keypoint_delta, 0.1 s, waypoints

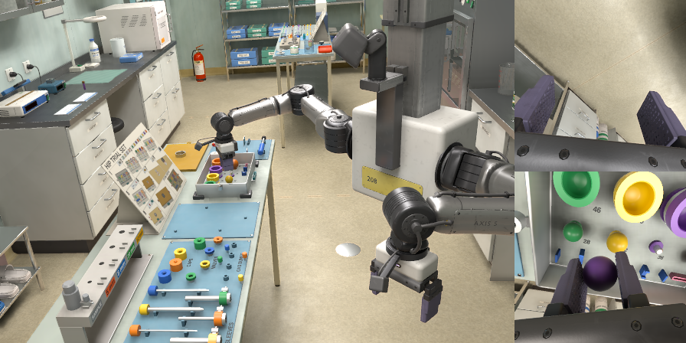R -181 769 1763, 0 100 0, -33 0 95, 35. L 218 600 718, 0 100 0, -63 0 78, 94. Base. Camera 864, -3 42 91, 100 8 0

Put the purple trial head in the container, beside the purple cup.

R504512572492501507506501492 L500500500 B500500500
